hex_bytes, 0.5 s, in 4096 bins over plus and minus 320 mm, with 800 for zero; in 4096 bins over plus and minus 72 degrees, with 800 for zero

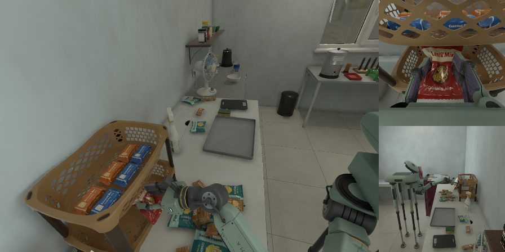R -183 526 354, -90 35 27, 30 3 95, 52. Base. Camera 1627, -4 56 83, 100 7 0

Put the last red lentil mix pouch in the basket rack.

82A7E9934817893978913800800800
